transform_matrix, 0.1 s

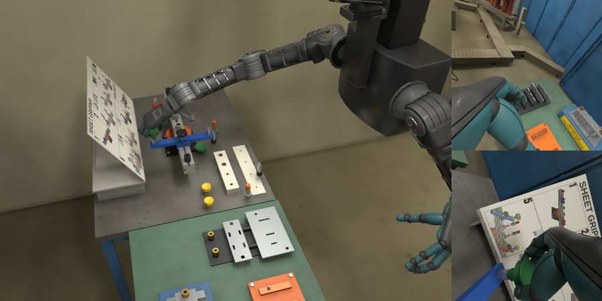R 733 -354 200, 10 -51 -85, 98 19 0, 39, tips 15 21 124, 24 74 125, 7 75 125, -10 43 56. L 327 542 403, 64 -45 -62, -40 -89 24, 96, tips 15 12 123, 21 -106 124, 4 -106 125, -13 -107 122. Base. Camera 908 959 1202, -26 -71 -65, -93 36 -3
right matrix: -0.160 0.982 0.097 0.733 0.839 0.187 -0.511 -0.354 -0.521 -0.001 -0.854 0.200; gripper: 0.039; thumb: 0.015 0.021 0.124; index: 0.024 0.074 0.125; middle: 0.007 0.075 0.125; ring: -0.010 0.043 0.056
left matrix: 0.661 -0.399 0.635 0.327 -0.098 -0.885 -0.455 0.542 0.744 0.238 -0.625 0.403; gripper: 0.096; thumb: 0.015 0.012 0.123; index: 0.021 -0.106 0.124; middle: 0.004 -0.106 0.125; ring: -0.013 -0.107 0.122
base: 0.000 0.000 0.000

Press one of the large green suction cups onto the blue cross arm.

right matrix: -0.160 0.982 0.097 0.732 0.839 0.187 -0.511 -0.353 -0.520 -0.001 -0.854 0.191; gripper: 0.024; thumb: 0.019 0.060 0.109; index: 0.022 0.053 0.119; middle: 0.006 0.055 0.119
